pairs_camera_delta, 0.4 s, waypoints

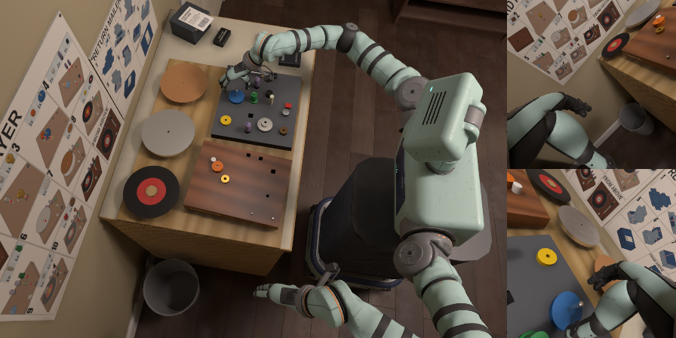R -60 -276 1195, -4 39 92, -99 9 -8, 63, tips 13 2 105, 20 77 106, 5 77 105. L 61 306 855, -4 39 92, 99 16 -2, 81, tips 13 10 103, 18 -89 104, 3 -90 105. Base. Camera 1095, 4 -39 -92

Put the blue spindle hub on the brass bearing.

R: position x=-2 y=+17 z=+40 rotation rx=-0.1 ry=-0.5 rz=+0.2 thumb thumb_x=+0 thumb_y=+0 thumb_z=+0 index index_x=+0 index_y=+0 index_z=+0 middle middle_x=+0 middle_y=+0 middle_z=+0 | L: position x=+0 y=+0 z=+0 | base forward=+0 left=+0 turn_left=+0.0
